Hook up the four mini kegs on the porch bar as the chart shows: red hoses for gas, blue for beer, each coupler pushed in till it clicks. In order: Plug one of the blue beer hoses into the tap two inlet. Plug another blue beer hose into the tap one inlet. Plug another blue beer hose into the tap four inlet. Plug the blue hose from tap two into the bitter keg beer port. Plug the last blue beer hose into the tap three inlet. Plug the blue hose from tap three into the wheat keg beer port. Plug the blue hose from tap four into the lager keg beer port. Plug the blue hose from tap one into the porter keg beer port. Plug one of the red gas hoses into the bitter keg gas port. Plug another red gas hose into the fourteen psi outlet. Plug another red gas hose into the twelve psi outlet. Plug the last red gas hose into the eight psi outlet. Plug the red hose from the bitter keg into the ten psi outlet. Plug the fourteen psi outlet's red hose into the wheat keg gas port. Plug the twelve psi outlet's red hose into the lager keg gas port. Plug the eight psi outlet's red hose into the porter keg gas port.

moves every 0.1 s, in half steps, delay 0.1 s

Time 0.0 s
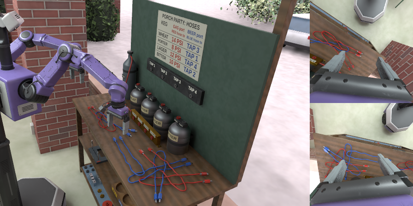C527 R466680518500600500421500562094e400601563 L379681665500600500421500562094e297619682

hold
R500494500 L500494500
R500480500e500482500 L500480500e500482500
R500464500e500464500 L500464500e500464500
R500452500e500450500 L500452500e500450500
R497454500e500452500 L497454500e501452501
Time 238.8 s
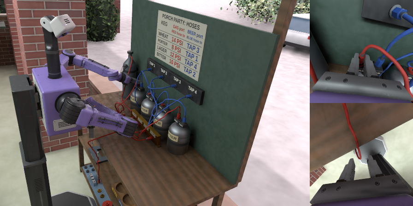C527 R417740586501600500520500402041e478682528 L485690700581536546549499413018e361646684

hold
hold
hold
hold
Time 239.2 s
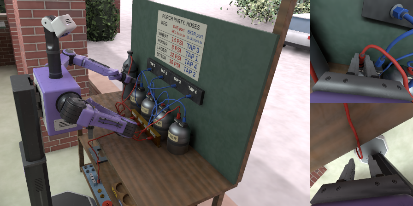C527 R416741587500600500519500402041e477684529 L485690700581538545549499413018e360645684

hold
L500492497500500497513
hold
hold
L499502499500500500500
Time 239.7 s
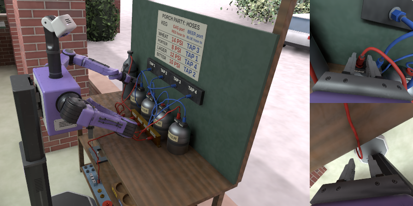C527 R416741587500600500519500402041e477684529 L485688699581537545549499413031e360645684

R500514500 L483498493
R501538501 L455490476
R501558499 L423476459500504500500
R501566499 L397466447500508500500
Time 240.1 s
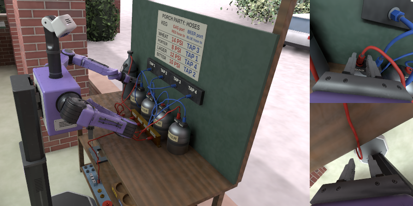C527 R416742587500600500519500402041e476685529 L484688699581537545549499413031e358645684

R499560499 L381456442500518500500
R500550500 L372452440500526500500
R500536500 L366450440500536500500
R500522500 L367452442500542500500
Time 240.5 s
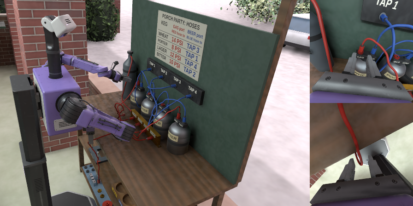C527 R416753587500600500519500402041e474689527 L466682690584537540543499410031e338647682

R500510500500500500460 L381454445500544500500
L420464462500532497500e398532433
hold
L485490492
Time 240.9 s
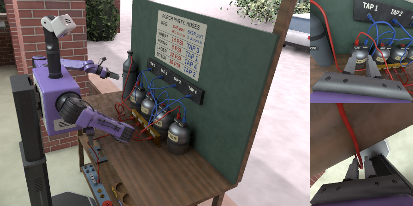C527 R416755587500600500519500402010e474690527 L447676682590538521524499403031e314656670

L497498497
L499500499500502500500
hold
hold
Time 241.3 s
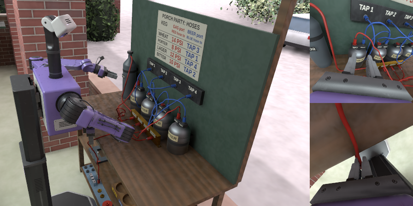C527 R417756587500600500519500402010e474690527 L445675681591537518520499402031e311656668

hold
hold
hold
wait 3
R501478499 L483516466501522504505
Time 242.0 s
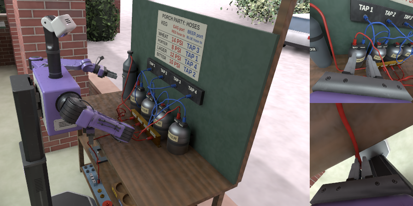C527 R417755587500600500519500402010e474690527 L445675681591537518520499402031e311656668

R503456497 L464532436502542509510
R509438495500496500500 L447542411505560512500
R515430489501494501500 L439546399507566510500
R527428482501488501500 L440548390507572510504
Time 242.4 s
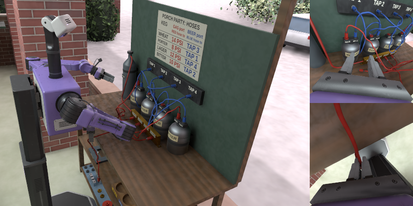C527 R417749587500600500520500402010e475688527 L440680672591542500500501400041e307655664

R547424471504480504500 L444554381505574509500
R560422462507472505500 L453560373505572509500
R570420456507466505500 L469570364505566509500
R574422450507464505500 L485580360505560509500
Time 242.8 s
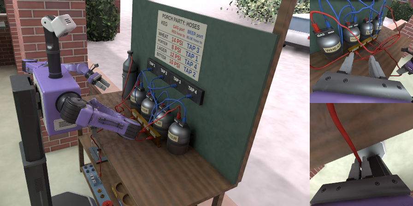C527 R424737583498600503531503405009e481680521 L431688654583547469463504407045e303658660

R578424446508462506500 L502586358504552510500
R581428444508462506500 L511592359502548509500
R583432442510462505500 L516594359502544509500
R584434441510462505500e498446368 L518594361504542507500
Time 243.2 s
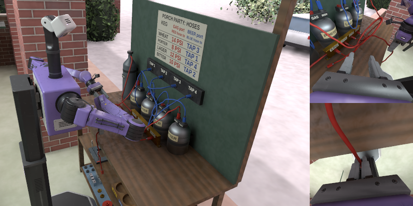C527 R436726574494600507549509413009e487671505 L432702633569551448438503421045e310656667

R584434441510462505500 L518592361504540507500
R583434439508462506500 L518586361504538507500e675484566
R583434439508462506500 L518576361504534507500
R580438442508464506500 L517560366503528506500
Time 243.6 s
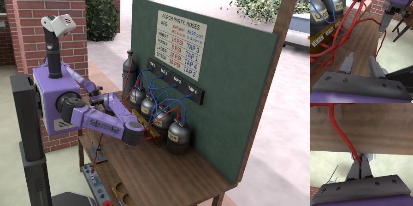C527 R449715565490599510565514425009e486662484 L435716611554555436423502436045e333652680

R571446450507468505500 L515540382503520503500
R561454457507472505500 L511524399501514501500
R550460463505476503500 L509512411500510500500
R538470474505484503500 L510508403499510501500
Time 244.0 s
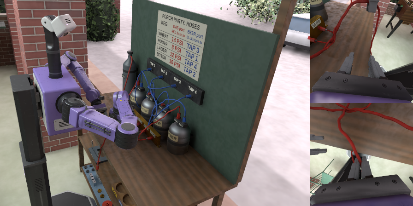C527 R459707557485598512576519438009e481655469 L437723593545557431416501445045e360650684

L513506389499508501500
L518504374500506500500
R503498497500498500500 L523502370500504500500
L520498396
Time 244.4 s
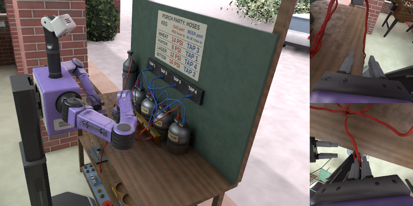C527 R463704555483598513579521443009e478653464 L439724575540558429413500451045e372661681

L513496437
R500500500
hold
hold
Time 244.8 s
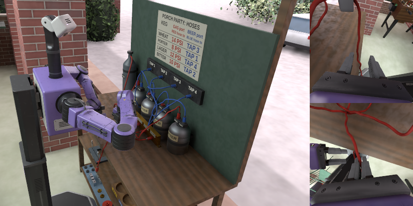C527 R463704555483598512580521443009e478653464 L441724565540558429413500451045e381671676

hold
L501500499
hold
hold
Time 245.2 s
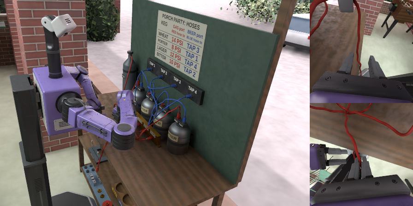C527 R463704555483598512580521443009e478653464 L441724565540557429413500451045e381672676

hold
hold
hold
hold
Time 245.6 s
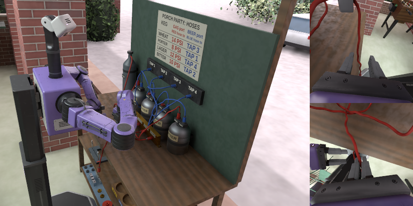C527 R463704555483598512580521443009e478653464 L441724565541557429413500451045e381672676

hold
hold
hold
hold
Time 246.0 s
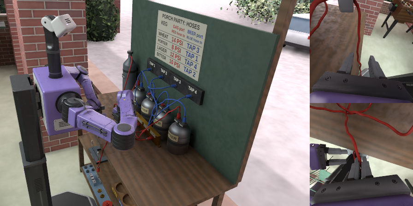C527 R463704555483598512580521443009e478653464 L441724565541557429413500451045e381672676

hold
hold
hold
hold
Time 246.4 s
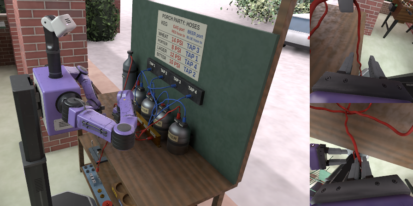C527 R463704555483598512580521443009e478653464 L441724565541557429413500451045e381672676

hold
hold
hold
hold
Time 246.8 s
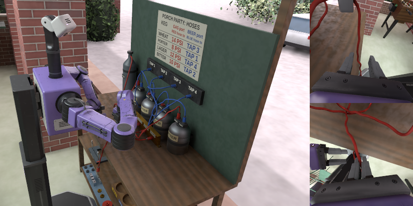C527 R463704555483598512580521443009e478653464 L441724565541557429413500451045e381672676

hold
L509518492
L517534483
L524550476
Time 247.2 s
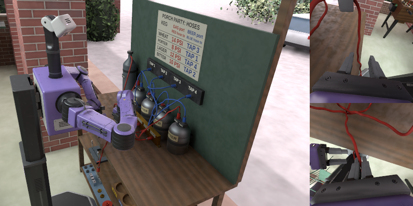C527 R463704555483598512580521443009e478653464 L442725564541557429413500451045e381672676

L527554473
L528556472
L527554473
L520540480
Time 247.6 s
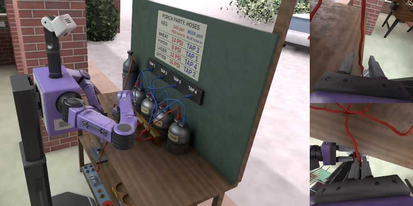C527 R463704555483598512580521443009e478653464 L446733560540557429413500451045e386678672

hold
hold
L501502499500500500460
L500500500500500500460
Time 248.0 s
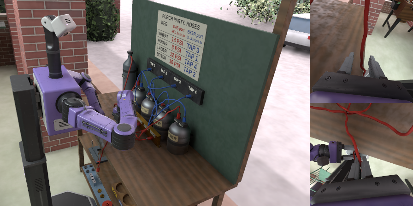C527 R463704555483598512580521443009e478653464 L448737558540557429413500451045e388681669

L500500500500500500463
hold
hold
hold
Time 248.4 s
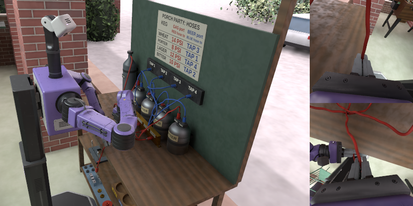C527 R463704555483598512580521443009e478653464 L448737558540557429413500451007e388681668

hold
hold
hold
hold
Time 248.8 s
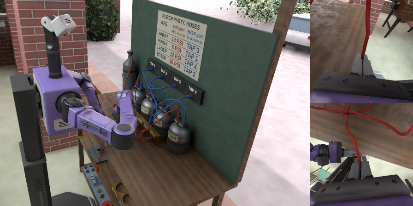C527 R463704555483598512580521443009e478653464 L448737558540557429413500451007e388681669

hold
hold
hold
hold
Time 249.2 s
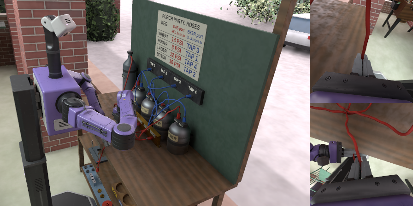C527 R463704555483598512580521443009e478653464 L448737558540557429413500451007e388681669

hold
hold
hold
hold
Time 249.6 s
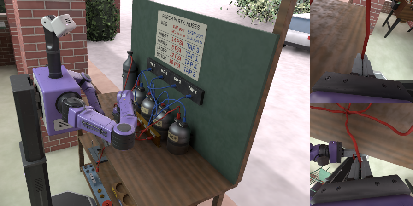C527 R463704555483598512580521443009e478653464 L448737558540557429413500451007e388681669

R500500500500500500531
hold
hold
hold
hold
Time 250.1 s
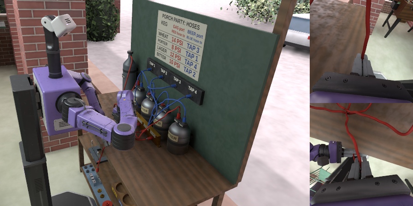C527 R463704555483598512580521443009e478653464 L448737558540557429413500451007e388681669

hold
R503490500504498499500
R514460498519488494500
R529434493535478491500 L497488497
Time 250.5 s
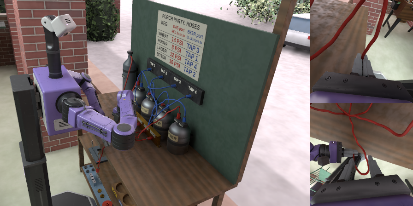C527 R463704555483598513580521444040e478653464 L448737558540557429413500451007e388681668

R545432478550468487500 L489456491
R555448462560462486500 L481420482
R559472452566458484500 L480394478
R555494451570456483500 L480380475499502499500e512466511
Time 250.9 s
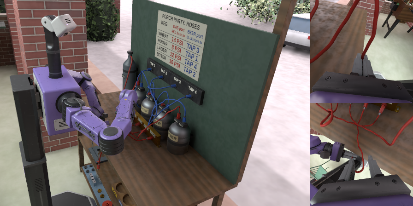C527 R470694551485592535589528465040e468650452 L446730557541557429413500451007e388680669

R543518459572456481500 L487372479495502497500e515458511
R530538471573456480500 L492368483492502497500e516452512
R520550477573456480500 L498364486490502495500e518446511
R509558484571460480500 L502362487489502494500
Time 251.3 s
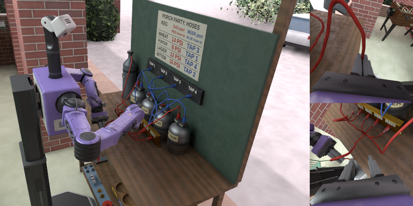C527 R476697545480575563596527499040e448648438 L444711554541555427413500451007e390674671

R495562491563464481500 L506362489489504494500
R474564501555468483500 L512366492489504494500
R454566512546472486500 L519372497488504492500
R441566518542474487500 L527382500485504492500
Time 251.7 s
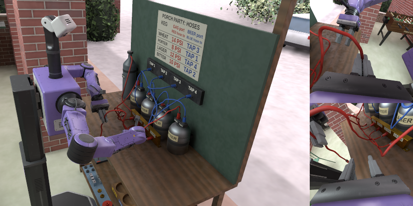C527 R475707544471552580596514525040e444649436 L446689552541550424412500452007e393664673

R434566522539476489500 L535392503484504491500
R438560521535480491500 L541404507485502492500e503474500
R457544515523486493500 L545420508489502494500
L546434513493500495500
